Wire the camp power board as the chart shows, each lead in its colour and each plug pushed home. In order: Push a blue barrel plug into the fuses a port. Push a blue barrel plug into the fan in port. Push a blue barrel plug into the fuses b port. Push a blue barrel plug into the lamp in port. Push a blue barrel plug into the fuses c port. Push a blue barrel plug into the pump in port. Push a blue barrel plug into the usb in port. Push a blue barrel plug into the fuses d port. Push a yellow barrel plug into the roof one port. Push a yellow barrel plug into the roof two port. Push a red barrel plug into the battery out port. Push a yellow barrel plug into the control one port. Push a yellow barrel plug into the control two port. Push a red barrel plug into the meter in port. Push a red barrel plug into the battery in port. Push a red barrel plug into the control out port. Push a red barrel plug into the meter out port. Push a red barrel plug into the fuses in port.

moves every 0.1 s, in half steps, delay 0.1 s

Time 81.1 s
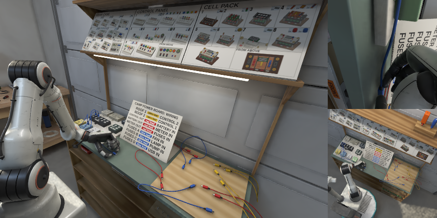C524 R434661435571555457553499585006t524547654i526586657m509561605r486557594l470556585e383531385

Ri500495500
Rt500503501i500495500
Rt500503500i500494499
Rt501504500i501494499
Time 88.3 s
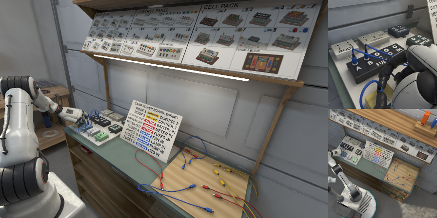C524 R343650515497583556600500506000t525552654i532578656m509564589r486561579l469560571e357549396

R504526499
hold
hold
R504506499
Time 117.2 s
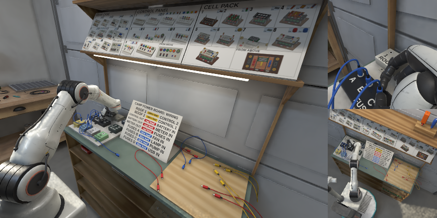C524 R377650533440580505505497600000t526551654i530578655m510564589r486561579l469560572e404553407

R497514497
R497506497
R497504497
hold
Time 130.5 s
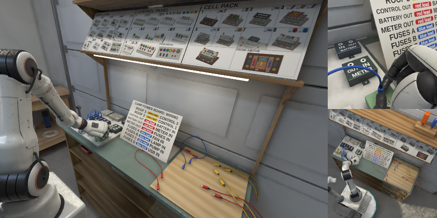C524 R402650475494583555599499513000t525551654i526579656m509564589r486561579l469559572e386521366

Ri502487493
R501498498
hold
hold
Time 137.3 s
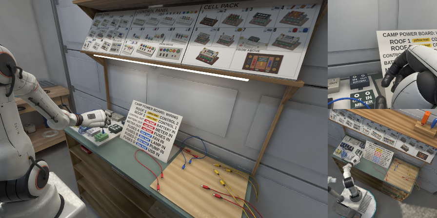C524 R406623472503572569588465532009t524545654i525589657m509561605r486557594l470556584e391516344

R524478533515482476500
R527480529515484478500
R529480526516484480500
R531482519516482482500
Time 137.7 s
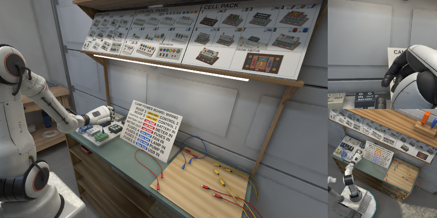C524 R411618480506564577575447539009t524545654i525589657m509561605r486557594l470556584e391517351

R534484515514482482500
R533486509513482485500
R534488504511482487500
R534490498510482490500
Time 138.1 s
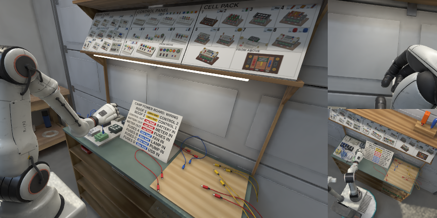C524 R418614484503556583561433543009t524545654i525589657m509561605r486557594l470556584e394518357

R535490490510482491500
R533490484511482493500
R532490478509480494500
R530490470507480494500
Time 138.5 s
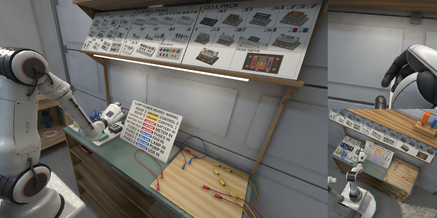C524 R425612483495549587549426545009t524545654i525589657m509561605r486557594l470556584e400519359

R526490463505480495500
R523488456505478497500
R521488450503478497500
R518490445501478498500
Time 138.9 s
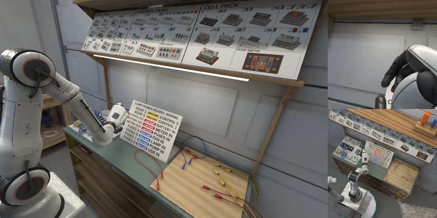C524 R430610475483546587538422549009t524545654i525589657m509561605r486557594l470556584e406520358

R513488442501476498500
R514488443501474496500
R515488451499474494500
R519488469498470492500
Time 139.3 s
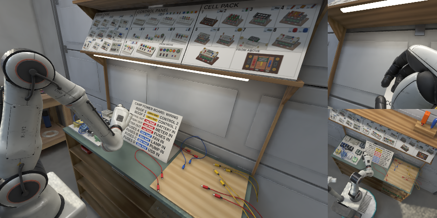C524 R432607463469546583526420554009t524545654i525589657m509561605r486557594l470556584e410519353

R526488490499466488500
R527490500499468488500
R521492501497472488500
R512494499498484492500
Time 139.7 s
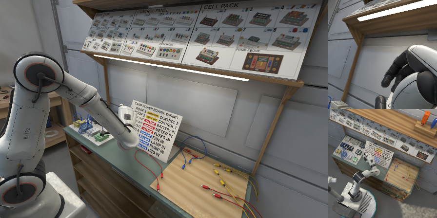C524 R436606458454550574506419559009t524545654i525589657m509561605r486557594l470556584e417521354

hold
hold
hold
hold
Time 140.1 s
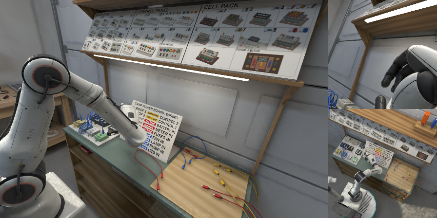C524 R438605458451553570499420560009t524545654i525589657m509561605r486557594l470556584e419522355

hold
hold
R498498499
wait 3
B501497500
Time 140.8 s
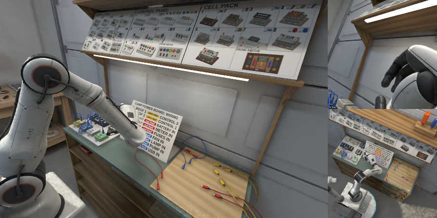C524 R438605458451552570500420560009t524545654i525589657m509561605r486557594l470556584e419522355

B503488500
B506475500
B509462501
B512452501
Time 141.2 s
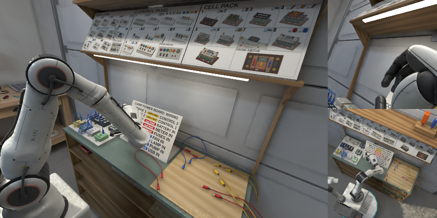C524 R444605456451553570499420560009t524545654i525589657m509561605r486557594l470556584e424522353

B514445501
B515441501
B515442500
B514444500
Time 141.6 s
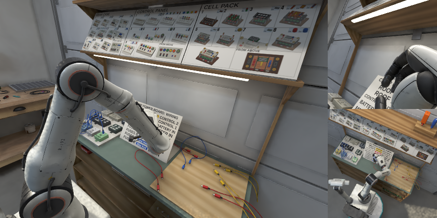C524 R468605447451552570499420560009t524545654i525589657m509561605r486557594l470556584e446522346

B512450501
B510459501
B508469500
B505482500
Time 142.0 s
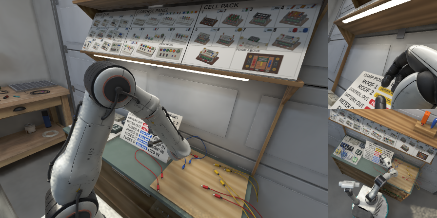C524 R488605440451552570499420560009t524545654i525589657m509561605r486557594l470556584e468522338

hold
hold
hold
hold
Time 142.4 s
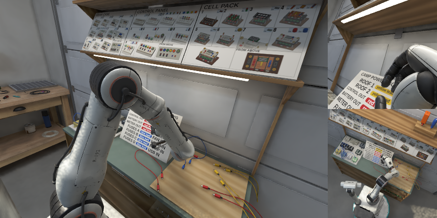C524 R490605440451552570499420560009t524545654i525589657m509561605r486557594l470556584e473522337

hold
hold
hold
R518510481496496499500
R541524462493492495500
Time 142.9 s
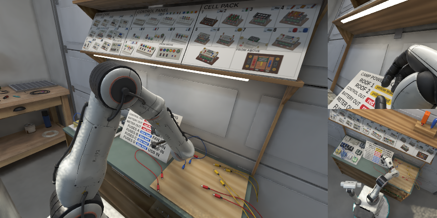C524 R491605440451552570499420560009t524545654i525589657m509561605r486557594l470556584e472522337

R560536447490490494500
R569542441486486493500
R573542440485482489500
R576542446485480487500
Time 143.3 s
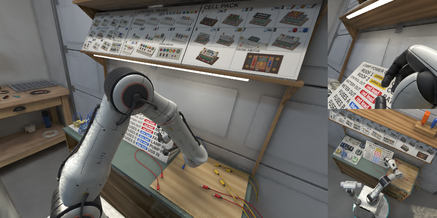C524 R502613429448559562491425565009t524545654i525589657m509561605r486557594l470556584e482526337

R577540460484478485500
R576538473485478481500
R570532484487476478500
R568528493486476476500
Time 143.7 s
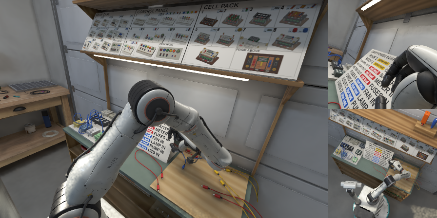C524 R519623420447570547473433569009t524545654i525589657m509561605r486557594l470556584e495534338

R567526499488476474500
R564524502488476474500
R564526502486478473500
R562528502486478473500
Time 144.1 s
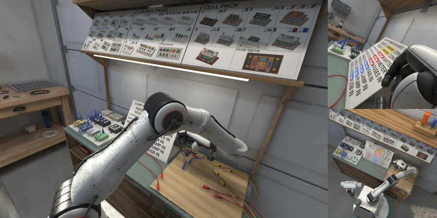C524 R534629419453583531449446567009t524545654i525589657m509561605r486557594l470556584e504543343

R558532503484478475500
R550540505485478477500
R532544505483480481500
R517544504484484485500
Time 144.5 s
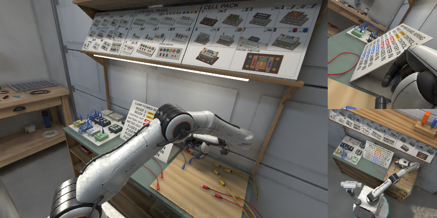C524 R548638419464592514430464562009t524545654i525589657m509561605r486557594l470556584e511554350

R507526503492490492500
hold
R498498498500500498500
hold
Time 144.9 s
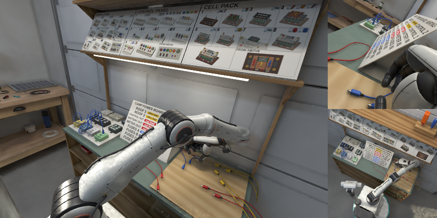C524 R551644419469595505423472558009t524545654i525589657m509561605r486557594l470556584e513560354

R496500499498500498500
R482508494487492497500
R467520489472484496500
R456532487461478492500
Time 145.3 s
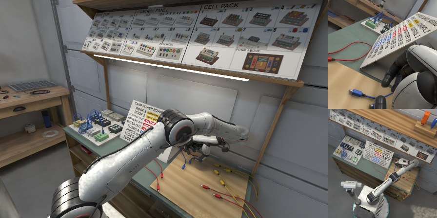C524 R549645418470596500422476558009t524545654i525589657m509561605r486557594l470556584e512559355

R454538486455474492500
R459546489459476493500
R472550494468482495500
R485544495481490498500
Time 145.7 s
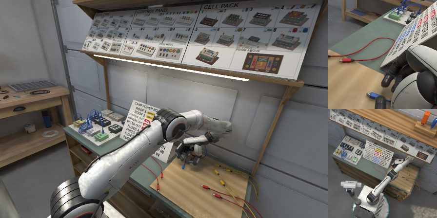C524 R541654414478592467412497548009t524545654i525589657m509561605r486557594l470556584e509563364

R495532497494496501500
R498516498
hold
hold
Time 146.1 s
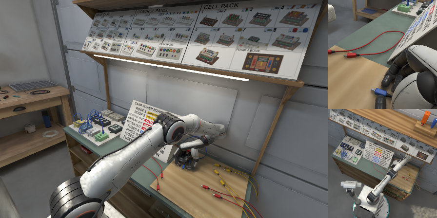C524 R539661413480588458410500543009t524545654i525588656m509561605r486557594l470556584e509569368

hold
Rt500504500i500495500
hold
hold
Rt500503500i501495500
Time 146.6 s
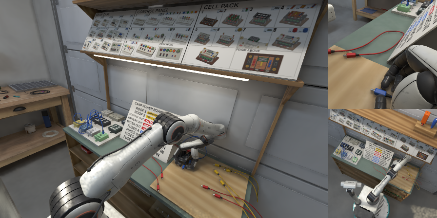C524 R539661413480589458410501543004t525547654i525585656m509561605r486557594l470556584e509569368

hold
Rt500503500i501495500
Rt500499500i499500500
Rt500503499i500496498m500501499r500500498l500500499
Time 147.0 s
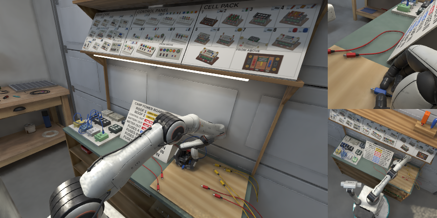C524 R539661413480589458410501543000t525550654i526580657m509561605r486557594l470556584e509569368

Rt500508496i501492495m500500496r500500496l500500496
R500500498t501512495i502489494m500500495r500500496l501500496
Rt500507497i501494497m500500495r500500496l501501496
Rt500504499i501495498m500500495r500500496l501501496
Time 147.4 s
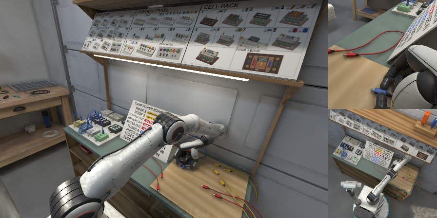C524 R539661413480589458410500544000t525551653i526579656m509562601r486557590l470556581e509569368

Rm500500496r500501496
Rm500500496r500501496l500501497
Rm500500496r500501496l500501497
R498486498t501505498m500500496r500501496l500501497
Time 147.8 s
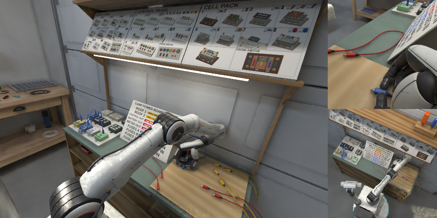C524 R539661413480589458410500544000t525551654i526579656m509562596r486557585l470557577e509569368

R497464497502500498500i501494497m500500496l500501497
R497436495507502496500t501506498i501493497m500501497r499502498
R496410491516502496500t500507498m500502498r499502498
R495396485522502499500m500502498l500501499
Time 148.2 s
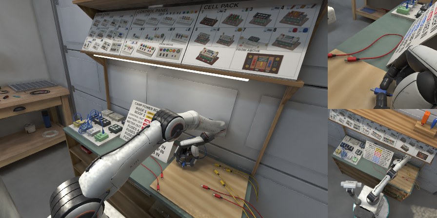C524 R539654412481590460410501544000t525551654i526579656m510562591r486559581l469559573e507563366

R491392479530502504500t501509497i502491496r500502498
R490392474534502505500t502510496i502490495
R487392470536504504500t502511495i502488494
R484392467538504504500t502513494i502487493
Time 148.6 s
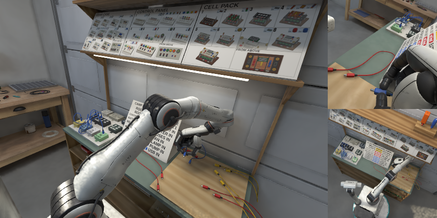C524 R538632410481596481411491544000t524551654i526579657m509564589r486561579l469560572e500545355

R483396463537504502500t502514493i503485492
R481398463537504500500
R479400464536506498500
R479400462538506496500
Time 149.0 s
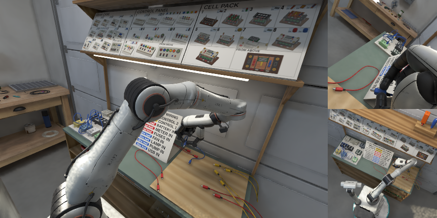C524 R534609404482598510412479542000t524551654i526579657m509564589r486561579l469560572e489530340

R477400462537504492500
R478400464536504488500
R478400468538504485500
R479402470537504481500
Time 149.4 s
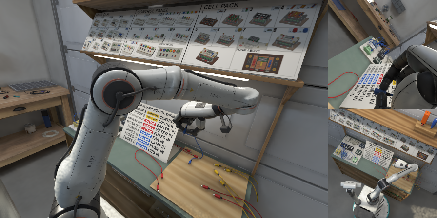C524 R530586398491592539411475539000t524551654i526579657m509564589r486561579l469560572e473521327

R480402474536504479500
R481398478537504475500
R481400482537502471500
R483400487536500469500
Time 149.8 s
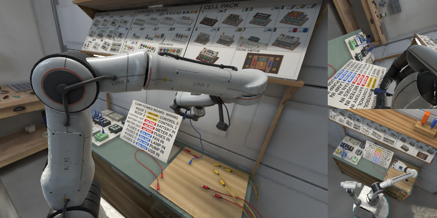C524 R527564393507577563409479535000t524551654i526579657m509564589r486561579l469560572e455516319

R485402495534496470500
R481402506534492470500
R475410518534490470500
R464418531537486471500
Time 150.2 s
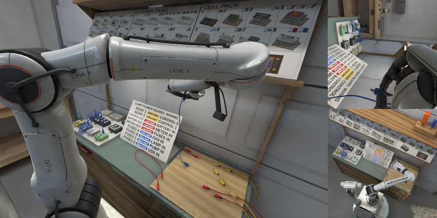C524 R524541393521554582405492530000t524551654i526579657m509564589r486561579l469560572e442516316

R450428540537482475500
R436442545537478481500
R429456549538478487500
R421468551539476493500
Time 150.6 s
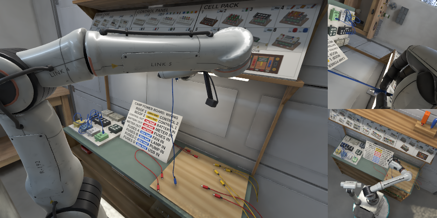C524 R513523401518526595402504517000t524551654i526579657m509564589r486561579l469560572e435517315

R415478552539478501500
R418490547537480508500
R425502541531482511500
R447506530521488512500
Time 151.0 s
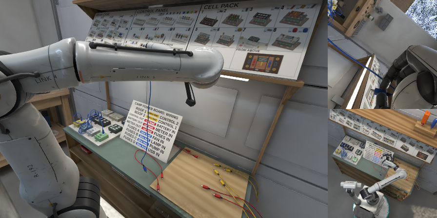C524 R494517412504498600400502504000t524551654i526579657m509564589r486561579l469560572e428518311

R476506514t502516493i503485491
R494502501502496502500
hold
Rt502511495i501488493
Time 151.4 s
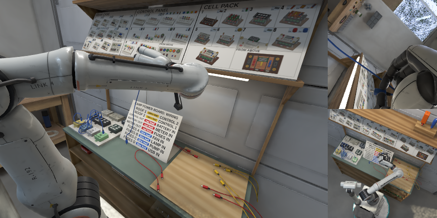C524 R486517416499488599400497499000t524552654i528579657m509564589r486561579l469560572e427518308

Rt501506497i500492496m500500499
R498500502
R476508514506496509500m499500500
R447520526517492519500m500500501
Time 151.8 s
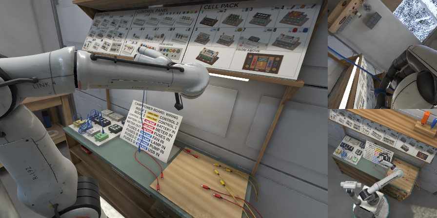C524 R486517416498488599400497498000t524551654i527579657m510564588r486561579l469560572e428518309

R429534539520492526500t501509497i501491496
R426544543517494529500t502510496i502490495
R426558545509496533500t502512495i502488493
R430566543503498532500t502514494i502486492
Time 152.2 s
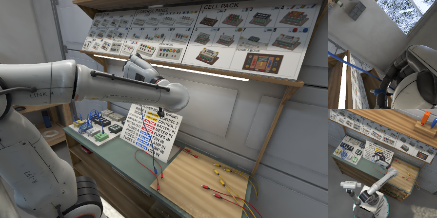C524 R473523424497476597402480492000t524551654i526579657m509564589r486561579l469560572e427519303

R432570544498498529500t502515493i502485491
R437572547494496526500t503516493i503484491
R440572551490496521500
R439572555487496517500
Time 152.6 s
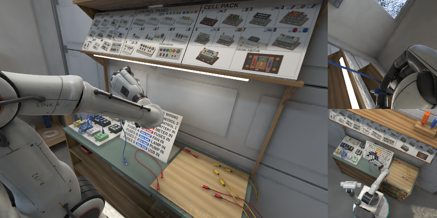C524 R458538434502476597410458491000t523551654i526579657m509564589r486561579l469560572e433519300

R437570555485496514500
R435568556484496512500
R434566552483498508500
R431568548482500504500
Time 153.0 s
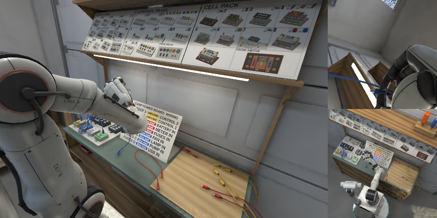C524 R444553447502486599415447494000t523551654i526579657m509564589r486561579l469560572e442517307

R427568541482500500500
R424570538481502498500
R425570529481502496500
R423572524480502492500
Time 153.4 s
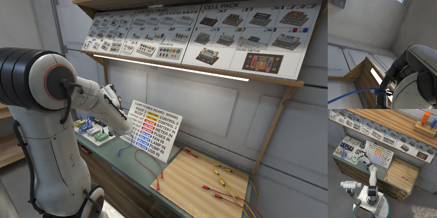C524 R428569458505499600416445503000t523551654i526579657m509564589r486561579l469560572e445516315

R425572515479502490500
R426574510479502488500
R427574521478502484500
R428570537480500484500
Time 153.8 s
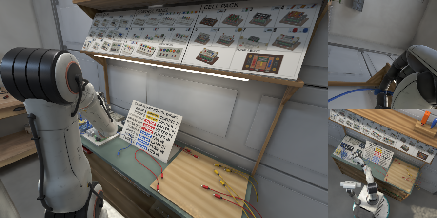C524 R412586462508513599413452514000t523551654i526579657m509564589r486561579l469560572e445516322

R428568545480500484500
R429568549482500484500
R429566547482500484500
R429568547482498484500
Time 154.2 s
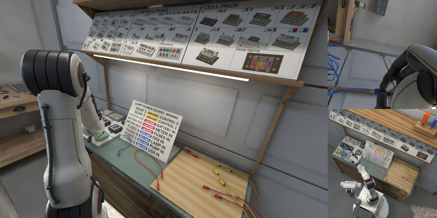C524 R396602472513525596408466522000t524551654i526579657m509564589r486561579l469560572e440518335

R436576543482498484500
R449586536482500484500
R466590522482500486500
R483590508483500489500
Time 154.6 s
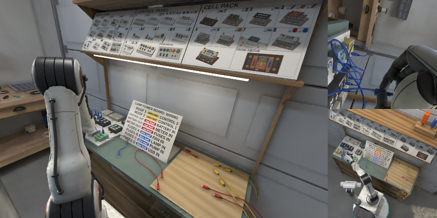C524 R382620481519536592405482526000t524551654i526579657m509564589r486561579l469560572e432523350

R494578501486498493500
R500560498491498496500
R502534500
R502512498t503515493i503485491
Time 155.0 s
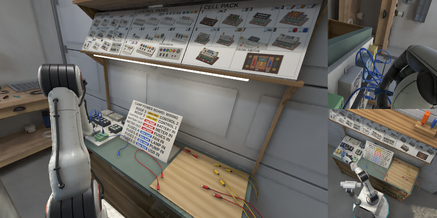C524 R380638483521543588404491528000t524551654i526579657m509564589r486561579l469560572e427529359

R502500498498500500500t502510496i502489494
Rt502507497i502492496m500500499
hold
R500498500i501492496
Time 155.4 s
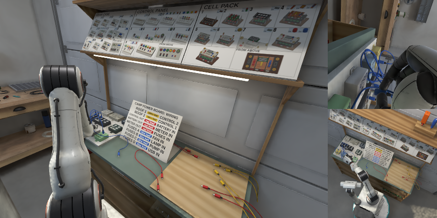C524 R380640482521544587404491528000t524551654i526579657m509564589r486561579l469560572e426529360

R506500519m500500501
R514506542502498502500
R513516540500498502500
R508522525t502509496i502490495
